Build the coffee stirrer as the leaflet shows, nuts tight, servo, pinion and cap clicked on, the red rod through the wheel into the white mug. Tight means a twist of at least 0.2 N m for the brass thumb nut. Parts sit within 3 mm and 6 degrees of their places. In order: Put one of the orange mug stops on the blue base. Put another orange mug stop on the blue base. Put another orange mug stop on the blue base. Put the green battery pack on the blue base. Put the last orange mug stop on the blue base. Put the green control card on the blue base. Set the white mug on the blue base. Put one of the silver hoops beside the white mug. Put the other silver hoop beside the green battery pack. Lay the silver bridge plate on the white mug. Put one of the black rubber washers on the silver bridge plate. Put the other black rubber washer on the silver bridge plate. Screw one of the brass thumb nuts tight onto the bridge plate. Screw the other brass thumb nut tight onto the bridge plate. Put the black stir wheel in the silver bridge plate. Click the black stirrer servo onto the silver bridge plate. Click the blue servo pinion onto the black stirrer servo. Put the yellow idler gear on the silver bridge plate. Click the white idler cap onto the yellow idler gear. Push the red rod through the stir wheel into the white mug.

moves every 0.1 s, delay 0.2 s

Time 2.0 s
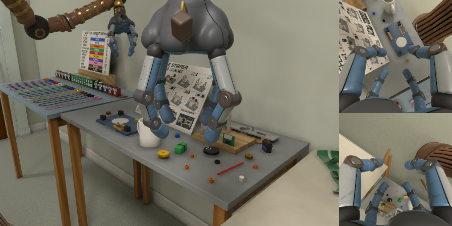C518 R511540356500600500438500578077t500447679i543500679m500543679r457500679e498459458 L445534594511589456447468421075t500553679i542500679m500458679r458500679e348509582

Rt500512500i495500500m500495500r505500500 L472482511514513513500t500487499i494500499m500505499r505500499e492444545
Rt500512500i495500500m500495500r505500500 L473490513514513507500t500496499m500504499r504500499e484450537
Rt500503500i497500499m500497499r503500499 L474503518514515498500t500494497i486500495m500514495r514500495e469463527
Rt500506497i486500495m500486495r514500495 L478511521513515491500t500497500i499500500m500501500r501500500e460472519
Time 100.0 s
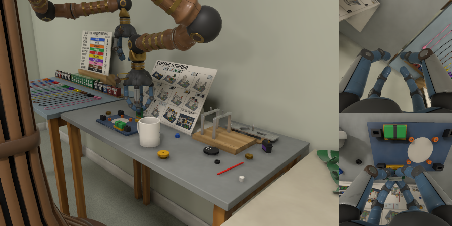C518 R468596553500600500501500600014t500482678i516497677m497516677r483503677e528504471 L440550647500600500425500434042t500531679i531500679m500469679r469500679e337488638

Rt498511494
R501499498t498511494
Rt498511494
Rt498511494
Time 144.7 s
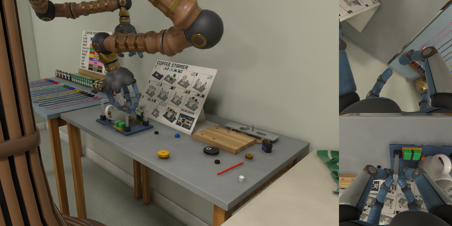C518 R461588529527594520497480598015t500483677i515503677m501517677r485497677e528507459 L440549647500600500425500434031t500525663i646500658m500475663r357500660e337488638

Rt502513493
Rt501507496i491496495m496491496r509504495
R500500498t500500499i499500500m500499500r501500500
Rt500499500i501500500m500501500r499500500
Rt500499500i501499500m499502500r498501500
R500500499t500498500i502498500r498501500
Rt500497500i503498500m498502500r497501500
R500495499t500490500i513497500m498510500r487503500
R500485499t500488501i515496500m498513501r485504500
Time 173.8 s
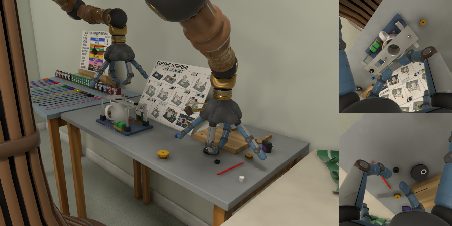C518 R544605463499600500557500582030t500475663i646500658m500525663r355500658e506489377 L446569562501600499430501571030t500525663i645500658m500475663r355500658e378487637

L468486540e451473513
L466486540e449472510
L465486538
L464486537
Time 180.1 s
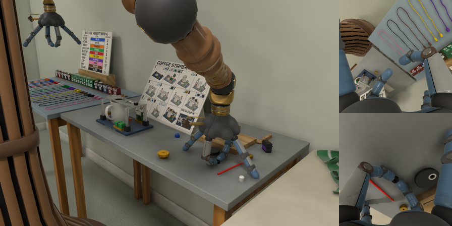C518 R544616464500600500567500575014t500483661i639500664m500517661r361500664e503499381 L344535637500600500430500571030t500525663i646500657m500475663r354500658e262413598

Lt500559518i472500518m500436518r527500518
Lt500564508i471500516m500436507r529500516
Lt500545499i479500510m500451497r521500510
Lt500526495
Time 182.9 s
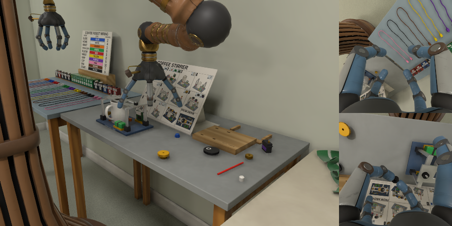C518 R481582524500600500488500599014t500484661i621500675m500517661r379500674e527504428 L344535637500600500430500571078t500554679i543500679m500456679r456500679e262413598

R463485535500485501500 Lt500487500i496500500m500504500r504500500
R463485535501486501500 Lt500497499i495500498m500506498r506500498
R462485534501486500500 Lt500497498i491500497m500509497r510500497
R463484534501486500500e491498561 Lt500499500i499500500m500501500r501500500
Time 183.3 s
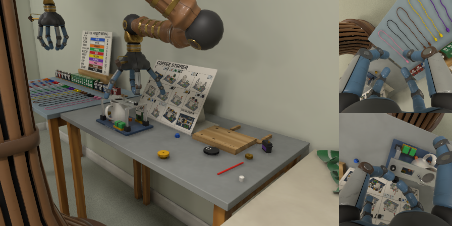C518 R464575540500600499466501594014t500484661i621500675m500517661r379500674e527508454 L344535637500600500430500571052t500537679i535500679m500465679r465500679e262413598

R463484535501486500500 Lt500495499i498500499m500502499r502500499
R464486535501485500500 Lt500494499i497500499m500503499r503500499
R463490535501485501500 Lt500499500i503500501m500496501r496500501
R464497534501486501500 Lt500501501i505500502r495500502
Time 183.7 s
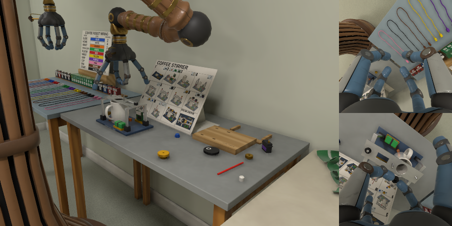C518 R447568556501600499446501584014t500484661i621500675m500517661r379500674e523508481 L344535637500600500430500571044t500534678i530500677m500470677r470500677e262413598

R473517525501490500500e482500533
R484534514501494500500e486506514 Lt500500501
R494536505502497501500e491510500
R500528499
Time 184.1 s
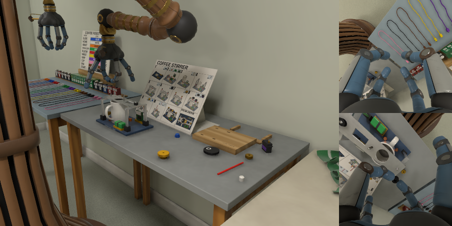C518 R433572569501600498431502573014t500484661i621500675m500517661r379500674e513506502 L344535637500600500430500571048t500534679i533500679m500467679r467500679e262413598

R502515498
hold
R501500499
hold
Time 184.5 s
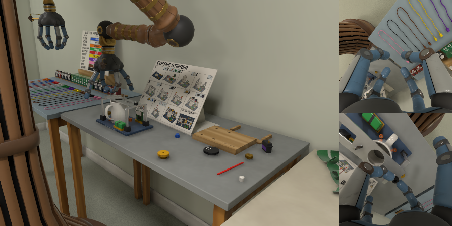C518 R433582570500600500430500572014t500484661i621500675m500517661r379500674e511510501 L344535637500600500430500571048t500534679i534500679m500466679r466500679e262413598

hold
hold
L501498497
R501499498
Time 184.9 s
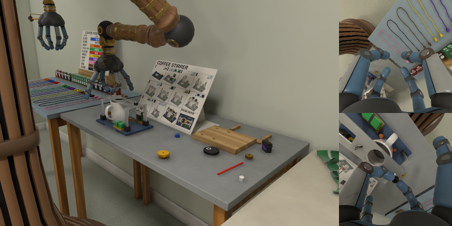C518 R433582570500600500430500572014t500484661i621500675m500517661r379500674e511510501 L344535637500600500430500571048t500534679i534500679m500466679r466500679e262413598

hold
hold
hold
R500501498
R500503498
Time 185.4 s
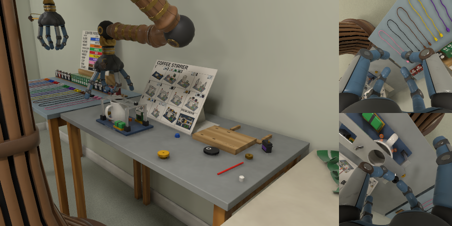C518 R433582570500600500430500572014t500484661i621500675m500517661r379500674e511510501 L344535637500600500430500571048t500534679i534500679m500466679r466500679e262413598

R500504498500499499500
R500505498
R500505498500500500500
R500505498
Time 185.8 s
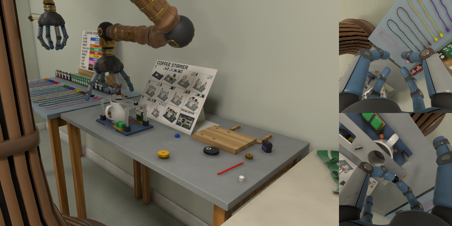C518 R433583570501600500430500571014t500484661i621500675m500517661r379500674e511510501 L344535637500600500430500571048t500534679i534500679m500466679r466500679e262413598

R500505498
R500505498
R500504499
hold
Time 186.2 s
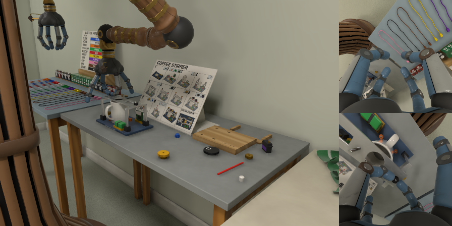C518 R433586570500600500430500571014t500484661i621500675m500517661r379500674e510511500 L344535637500600500430500571048t500534679i534500679m500466679r466500679e262413598

hold
Rm500498499 L509506493500493500500
R500499498t500501500m500499500 L518514487500485500500
Rt500499500m500501500 L527522483500479500500
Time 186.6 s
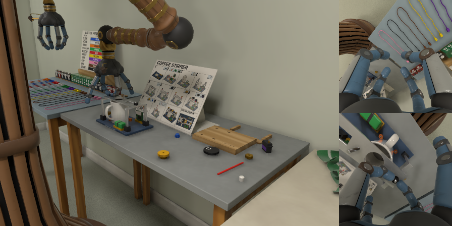C518 R433587570500600500430500571014t500484661i621500675m500517661r379500674e510512500 L345535636500600500429500570048t500534679i534500679m500466679r466500679e262413598

R500499499 L532527479501474500500
Rt500498500m500502500 L535529477501472500500
R500497498t500497500m500502500 L536529476500471500500
R501487498t500496500m500504500 L535529476500471500500
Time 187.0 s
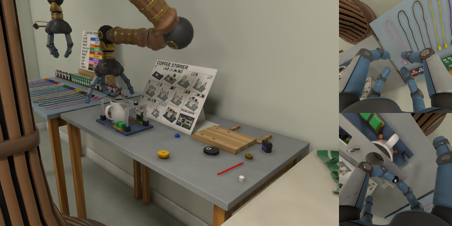C518 R433587570500600500430500571016t500483662i621500675m500518661r379500674e510512500 L357546629500600500409500541048t500534679i534500679m500466679r466500679e266425607

R503477495t500495500i511500493m500504500r489500494 L535529476500471500500
R512477482t500496501i517500490m500504501r484500490 L536529476500471500500
R524482469i519500488r484500489e524490473 L536529476501471500500
R531487462i513500490r486500490e527489463 L536528476501471500500
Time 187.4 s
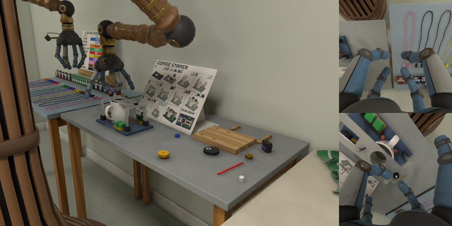C518 R434580568500600500430500571026t500477662i626500671m500523662r373500671e512510500 L373560619500600499400500497048t500534679i534500679m500466679r466500679e275449618

R533491459i507500494r491500493e526489458 L536529476500471500500
R532493459t500499500i505500496r494500495 L535529477500471500500
R532493460i505500496 L535529478501471500500
R533492460i504500496r497500497 L535529477501471500500
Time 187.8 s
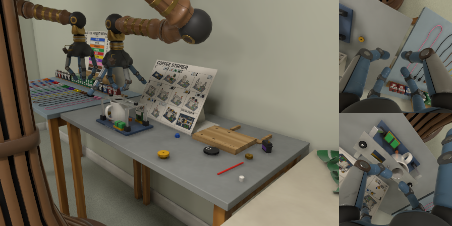C518 R448575552500600501430499571029t500476663i641500662m500524662r357500660e523506484 L390573609500600499411500454048t500534679i534500679m500466679r466500679e287476622

R534493461 L535530477501471500500
R536493462i502500498 L535530477501471499500
R538492464i503500497r497500497 L535529477501472499500
R540492467 L534528477501472500500
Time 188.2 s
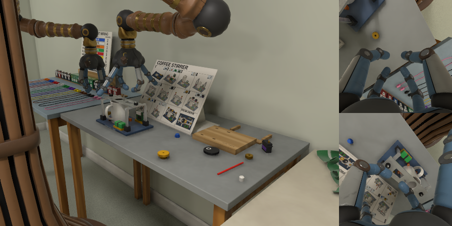C518 R463572535500600501430500571030t500475663i642500661m500524662r359500662e533499462 L406587600500600500441499420048t500534679i534500679m500466679r466500679e302503617

R541493470i505500496r497500497 L532527478501473500500e532541473
R543493474r497500497 L524523484501480499500
R545492477i504500497r494500494 L515518490501488499500
R546492480 L506509496500494499500
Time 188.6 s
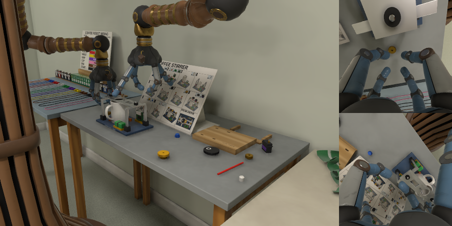C518 R481568522500600500430500571030t500475663i644500659m500524662r361500663e538488438 L421600591499600500478500402048t500534679i534500679m500466679r466500679e316524604

R546492482 L500502499
R547492485
R548492487
R548493487e499476479
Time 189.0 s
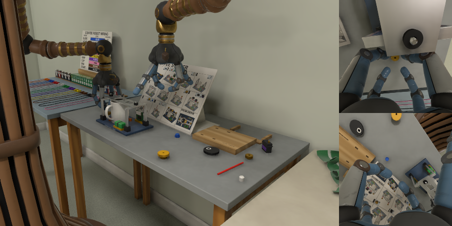C518 R503565514500600500430500571030t500475663i646500658m500524662r360500663e539475420 L424603589500600500486500401048t500534679i534500679m500466679r466500679e320529600

R549494487
R548500487
R544509488
R531524491
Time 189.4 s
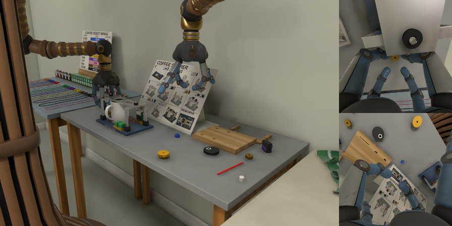C518 R525563508500600500430500571030t500475663i645500658m500524662r360500663e538465410 L424603589500600500486500401048t500534679i534500679m500466679r466500679e320529600

R515536495
R505535499
R499526500 L499500500
R497513500
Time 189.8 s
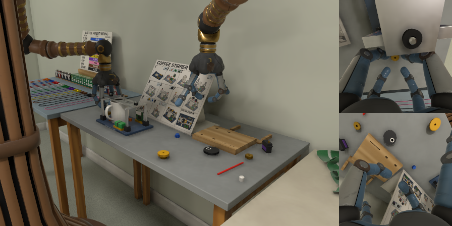C518 R537575505499600500430500571030t500475663i645500658m500524662r360500663e537468407 L424603589500600500486500401048t500534679i534500679m500466679r466500679e320529600

hold
hold
hold
hold
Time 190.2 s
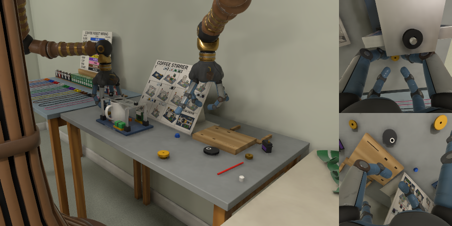C518 R537580505500600500430500571030t500475663i645500658m500524662r360500663e536472408 L424603589500600500486500401048t500534679i534500679m500466679r466500679e320529600

hold
L499500501
R497499501 L498500502
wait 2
R499499500 L499507499t500498500i499500500m500501500r501500500
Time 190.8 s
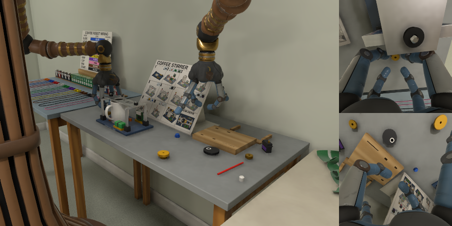C518 R536580505500600500430500571030t500475663i645500658m500524662r360500663e536473408 L423603590500600500486500401048t500534679i534500679m500466679r466500679e320529600

L499514499501501500500t500495500i495500500m500505500r505500500
L499515499t500495500
L499513500500500500500t500495500i495500500m500505500r506500500
L499512500t500495500i495500500m500505500r506500500
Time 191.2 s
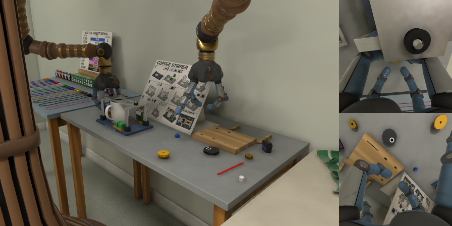C518 R536580505500600500430500571030t500475663i645500658m500524662r360500663e536473408 L423607590500600501485501401042t500530679i531500679m500469679r469500679e320529600

L499510499t500495500i495500500m500505500r506500500
L499506500t500495500i494500500m500505500r506500500
Lt500495500i495500500m500505500r505500500
Lt500495500i495500500m500505500r505500500
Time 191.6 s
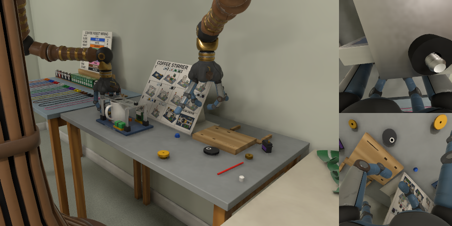C518 R536580505500600500430500571030t500475663i645500658m500524662r360500663e536473408 L424612589500600500486500401030t500524679i525500679m500475679r476500679e320530599

Lt500495500i495500500m500505500r506500500
Lt500499500i495500500m500505500r505500500
Lt500496498i495500497m500506497r506500497
L498504500t500490494i487500492m500513492r513500492
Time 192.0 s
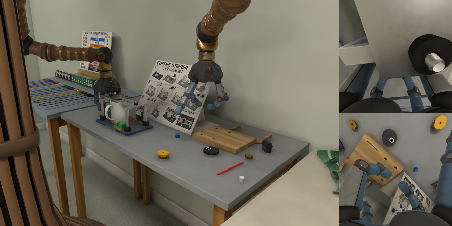C518 R537580505500600500430500571030t500475663i645500658m500524662r360500663e536473408 L424612589500600500486500401021t500519680i521500680m500479680r480500680e320530599

Lt500485491i479499487m500520487r521499487
Lt500485491i479500487m500521487r521500487
Lt500486492
hold
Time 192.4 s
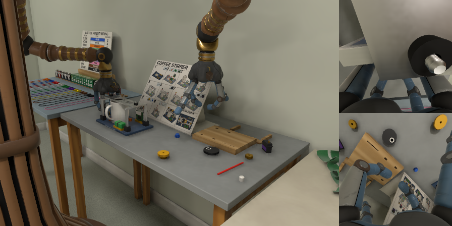C518 R537580505500600500430500571030t500475663i645500658m500524662r360500663e536473408 L424612589500600500486500401018t500518678i519500678m500480678r482500678e320530599

Li480501488
Rt500500501m500501501r495500496
Rt500490508i496500503m500511508r500501500
Rt500465517i485500511m500537519r511500508
Rt500439518i478500515m500564518r521500513
Rt500436508i475500513m500564508r525500513
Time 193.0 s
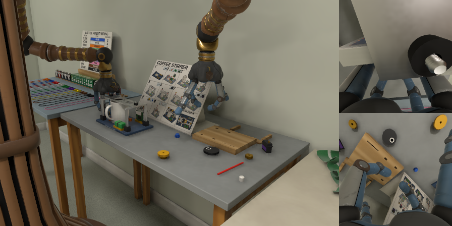C518 R537580505500600500430500571043t500468668i641500662m500531668r360500663e536473408 L424612589500600500486500401018t500518678i519500678m500480678r482500678e320530599

Rt500457499m500549497
Rt500476495i490500502r509500502
hold
hold
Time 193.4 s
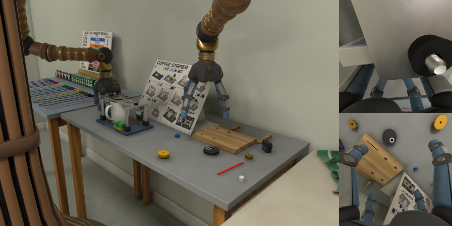C518 R537580505500600500430500571186t500398681i612500679m500603681r389500679e536473408 L424612589500600500486500401018t500518678i519500678m500480678r482500678e320530599

hold
Rt500506500i497500500m500498500r503500500 L499492501
R499498500t500512501i492500500m500492500r509500500 L499479501
Rt500512500i488500500m500488500r511500500 L499466500
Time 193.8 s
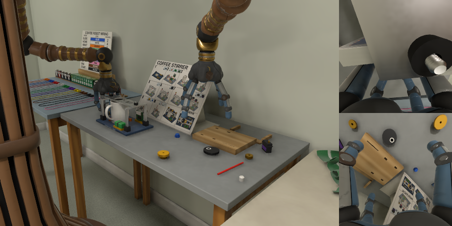C518 R537580505500600500430500571196t500391679i609500679m500609679r390500679e536473408 L423612589500600500486500401018t500518678i519500678m500481678r482500678e320530599

Rt500509500i489500500m500489500r510500500 L499457499
Rt500505500i489500500m500489500r510500500 L500454496
Rt500504500i489500500m500489500r510500500 L502454493
Rt500504500i489500500m500489500r510500500 L506459484e519495514
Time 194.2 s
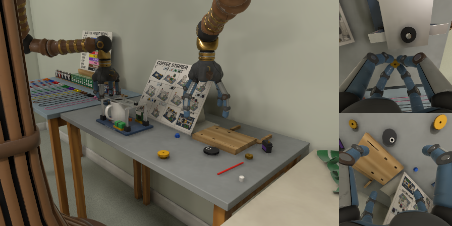C518 R537580505500600500430500571171t500405679i595500679m500596679r403500679e536472408 L424596589500600501486501401018t500518678i519500678m500481678r482500678e320528601

Rt500506500i489500500m500489500r510500500 L511466475e529485529
Rt500507500i489500500m500489500r510500500 L514476468e539479537
Rt500508500i489500500m500489500r510500500 L515485464e543479534
Rt500508500i489500500m500489500r510500500 L512494471e536484524
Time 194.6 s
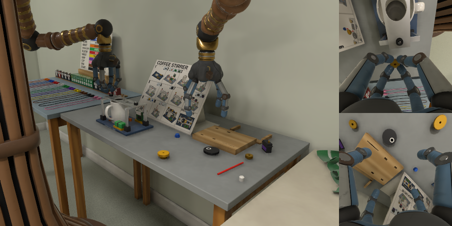C518 R537580505500600500430500571150t500412679i582500679m500582679r416500679e536472408 L428579581500600501486501401018t500518678i519500678m500481678r482500678e326525608

Rt500509500i488500500m500489500r511500500 L507499481e522494510
Rt500509500i488500500m500488500r511500500 L502501491e508500501
Rt500509500i488500500m500488500r512500500
Rt500509500i488500500m500488500r512500500
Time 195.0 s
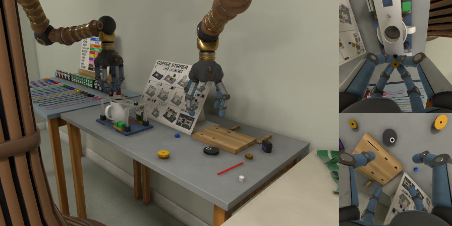C518 R537580505500600500430500571126t500423679i568500679m500568679r429500679e536472408 L433577570500600501486501401018t500518678i519500678m500481678r482500678e341519618

Rt500511500i487500500m500487500r512500500
Rt500512500i487500500m500487500r513500500
Rt500512500i487500500m500487500r513500500
Rt500513500i487500500m500487500r513500500
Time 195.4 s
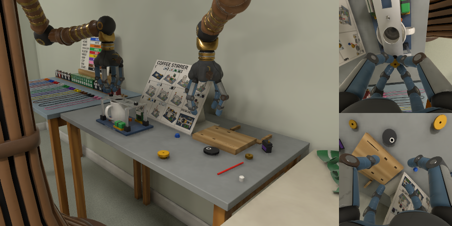C518 R537580505500600500430500571098t500436679i553500679m500553679r443500680e536472408 L433577570500600501486501401018t500518678i519500678m500481678r482500678e341519618

Rt500513499i487500499m500487499r514500499
Rt500513499i494500499m500494499r513500499
Rt500512500i495500500m500495500r506500500 Li480502488m501520488r520499487
Rt500511500m500497500r504500500
